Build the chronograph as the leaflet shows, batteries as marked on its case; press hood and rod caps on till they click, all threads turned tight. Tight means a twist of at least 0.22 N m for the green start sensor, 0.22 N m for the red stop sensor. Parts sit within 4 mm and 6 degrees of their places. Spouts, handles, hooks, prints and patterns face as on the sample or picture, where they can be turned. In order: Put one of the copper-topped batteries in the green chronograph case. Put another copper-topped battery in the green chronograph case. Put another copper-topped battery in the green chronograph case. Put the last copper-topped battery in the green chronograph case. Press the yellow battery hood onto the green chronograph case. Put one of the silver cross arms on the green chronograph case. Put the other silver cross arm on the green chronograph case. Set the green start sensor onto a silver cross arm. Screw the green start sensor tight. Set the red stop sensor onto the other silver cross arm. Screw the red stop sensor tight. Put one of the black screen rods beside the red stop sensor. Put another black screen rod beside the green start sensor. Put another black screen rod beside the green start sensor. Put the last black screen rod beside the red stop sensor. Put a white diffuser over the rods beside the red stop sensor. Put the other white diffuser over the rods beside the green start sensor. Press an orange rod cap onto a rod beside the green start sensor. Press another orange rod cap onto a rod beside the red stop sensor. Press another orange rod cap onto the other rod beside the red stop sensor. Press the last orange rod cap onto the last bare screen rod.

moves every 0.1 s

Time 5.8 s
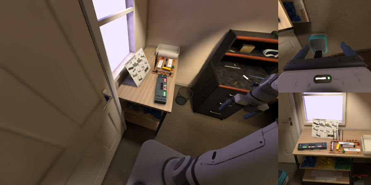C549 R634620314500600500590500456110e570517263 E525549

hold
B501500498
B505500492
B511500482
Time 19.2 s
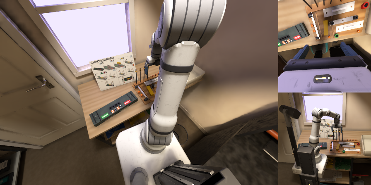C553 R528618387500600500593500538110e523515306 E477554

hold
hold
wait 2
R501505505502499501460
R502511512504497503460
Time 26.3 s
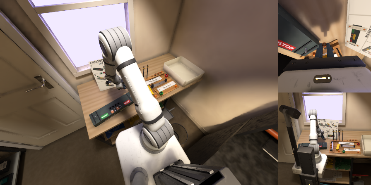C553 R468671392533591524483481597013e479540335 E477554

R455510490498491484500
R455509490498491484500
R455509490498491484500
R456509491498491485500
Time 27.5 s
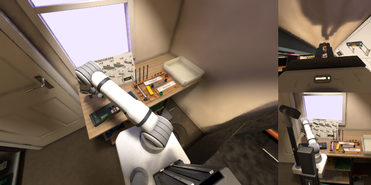C553 R432684384563571531456500590013e445572330 E477554

R501501500
R501500500
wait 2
R500500500
R500503500
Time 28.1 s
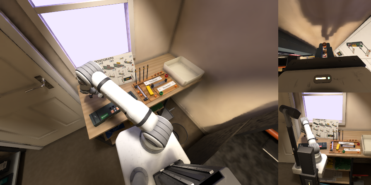C553 R432684384563571531456500590013e445572331 E477554

R500508499
R500511499501500499500
R499512499
R499510500
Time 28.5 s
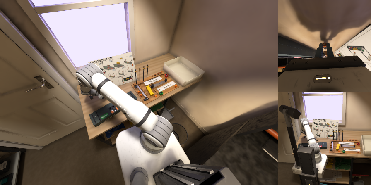C553 R432688384564570532456500590013e443576331 E477554

R500507500500499500510
R501504500
R500501500
hold
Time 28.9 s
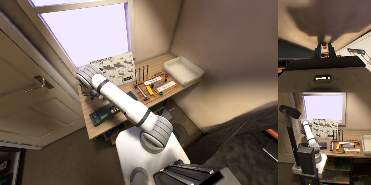C553 R432690384563570532455500589023e443577331 E477554

R500498500
R500492500499500501500
R501486500499500502500
R502486500497500507500
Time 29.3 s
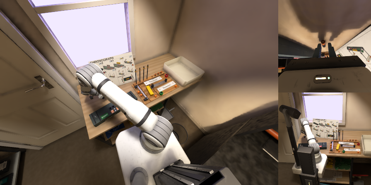C553 R432688384563571532455500589023e444574331 E477554

R502491501494500512500
R503497501492501515500
R503501501491500516500
R502503501491500517500
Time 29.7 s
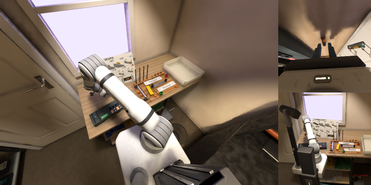C553 R433685385549584524455500589023e452564333 E477554

R502502501491500517500
R502502501491500517500
R502501501491500517500
R502501501491500517500
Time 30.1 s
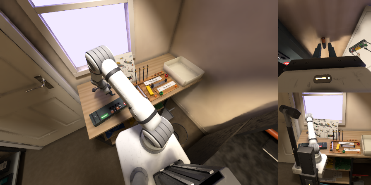C553 R434687385523597511455500589023e461557337 E477554

R502501501491500517500
R502501501491500516500
R502500501491500516500
R502500501491500517500
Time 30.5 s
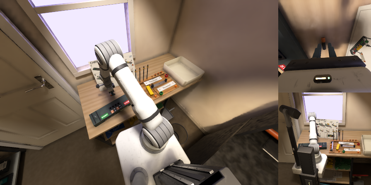C553 R435687386499600499455501589023e470554342 E477554

R502500500491500517500
R502499500492500517500
R502499501492500517500
R502498501491500517500
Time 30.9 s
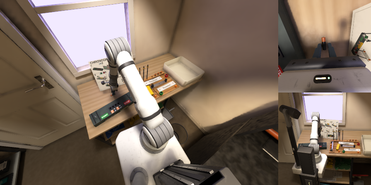C553 R436687386477597488455500589023e478554348 E477554

R501498501491500517500
R501497501491500517500
R502497501492500517500
R503498501492500516500
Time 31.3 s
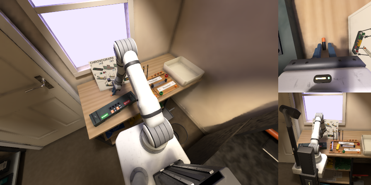C553 R436686387451584475455500589023e485558355 E477554

R502498501493500514500
R501498501495499510500
R501498501497500507500
R501499500498500504500
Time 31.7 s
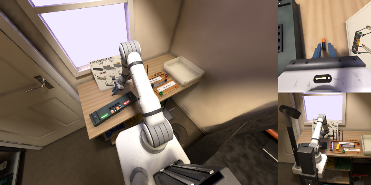C553 R437685387439573469455500589023e490563360 E477554

R501500500499500502500
hold
hold
R500499499
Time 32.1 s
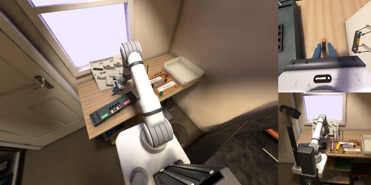C553 R437685387437571469455500589023e490563361 E477554

hold
hold
R500500500
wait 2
R499506498499500500500
R497512496
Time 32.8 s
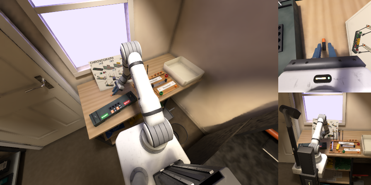C553 R437685387437571468455500589023e490564361 E477554

R497514497
R499512498500499501500
R501507499
R501503500500500500500
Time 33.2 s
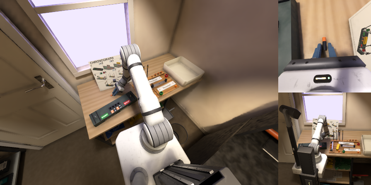C553 R436691386437570467454500589023e489568363 E477554

R500501500
R500501500500500499478
hold
hold
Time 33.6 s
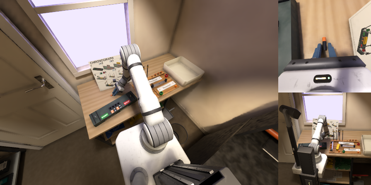C553 R436691386437571467454500589021e488568363 E477554

hold
hold
hold
R500500499
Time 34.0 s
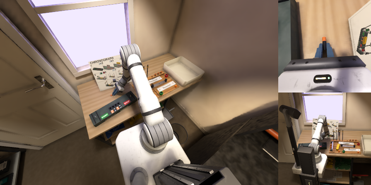C553 R436691386437571468454500589013e488568363 E477554

R500493499
R501485498500500499500
R501479495503500495500
R502477490506500489500
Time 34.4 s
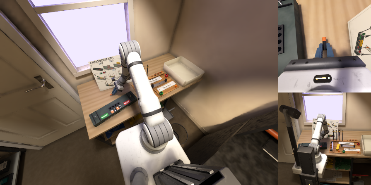C553 R437684384441575469454500589013e488562359 E477554

R502480487507500485500
R502484486508500484500
R503487486508500484500
R503487486508500483500
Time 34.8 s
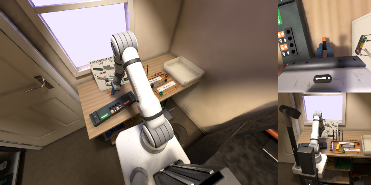C553 R438677378461590479455501589013e485548347 E477554

R503486485508500483500
R503486486509500483500
R503486486509500484500
R503486486508500484500
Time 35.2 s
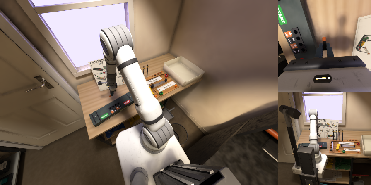C553 R439671372484598491455500589013e480539335 E477554

R504486486508500483500
R504486485508500483500
R504488485508500483500
R504490484508500483500
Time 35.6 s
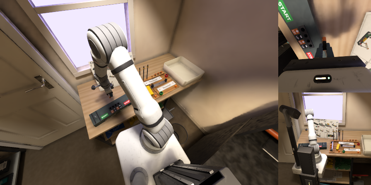C553 R440666366509600503455502589013e476534324 E477554

R503493483509501484500
R503494482509501484500
R504495481508500483500
R503497481508500483500
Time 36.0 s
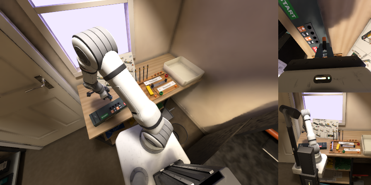C553 R441663358533593515455501589013e469535317 E477554

R503498481509500484500
R503498480509500484500
R503497480508500483500
R502498480508501484500
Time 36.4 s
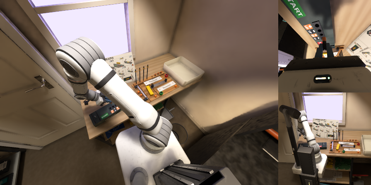C553 R442662349554580526456501590013e459539310 E477554

R501503484507501487500
R501508488505500490500
R501510493
R501510497500500498500
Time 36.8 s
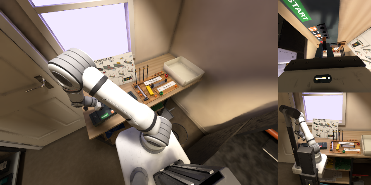C553 R443665345563571531456500590013e452545307 E477554

R501507499
R500504500500500500500
hold
hold
hold
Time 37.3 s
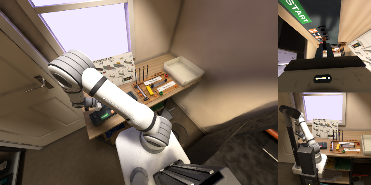C553 R443667345564571530456501590013e450547307 E477554

hold
hold
R501505502
R502510503
R502511503
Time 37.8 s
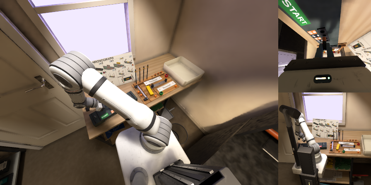C553 R443670346564571530456501590013e449548308 E477554

R501510501
R500506500
hold
hold
hold
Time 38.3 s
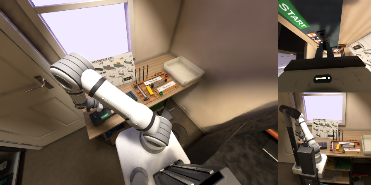C553 R443672346564571531456501590013e448550309 E477554

R500505500
R500511500
R500513500
R500512500500500500510
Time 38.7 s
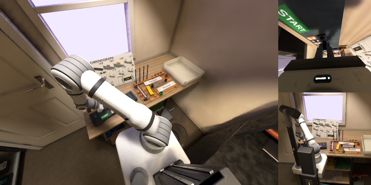C553 R444676346564571530456501590013e446552310 E477554

hold
R500502499
hold
R500499500
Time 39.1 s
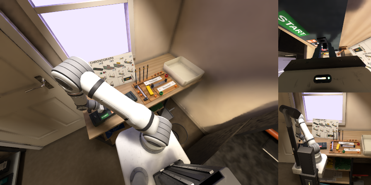C553 R443678346564571530456501590023e445554310 E477554

R500492500
R501484501500500500503
R505477503500501502500
R510475506501502504500
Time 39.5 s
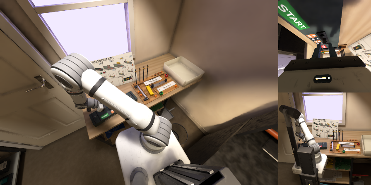C553 R444672346563571530457500590026e449549310 E477554

R521483514501505508500
R531493521501507512500
R538497526502508514500
R541497527502508515500
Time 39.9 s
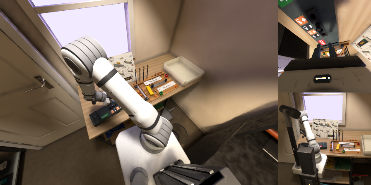C553 R456667354554580526466492594026e462539314 E477554

R542497527502509516500
R542497528502509516500
R541496528502509516500
R541496528502509516500
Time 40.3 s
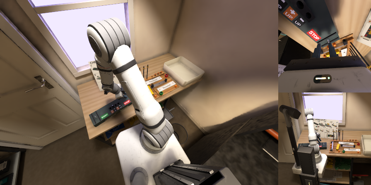C553 R472666365538589523480484597026e481530321 E477554

R541496528502509516500
R541496528502509516500
R540496529503509516500
R539496528503509515500
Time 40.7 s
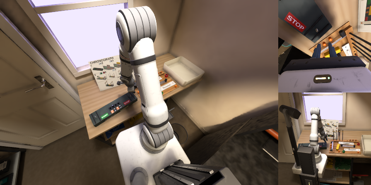C553 R490665377519596522498478598026e500526326 E477554

R532498526502508513500
R525498524501506511500
R522499522501505510500
R521500522501505510500
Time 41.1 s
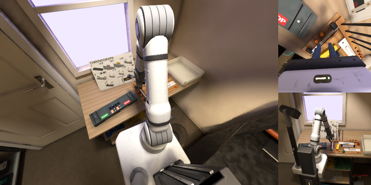C553 R505664389501597524514476596026e512526330 E477554

R519501523502505509500
R517502523502505509500
R518502526501506510500
R523502533501507513500
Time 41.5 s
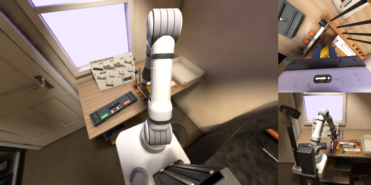C553 R513665399489596526526477594026e520529335 E477554

R527502539502508515500
R528503542503508516500
R529503543503509516500
R529502543503509516500
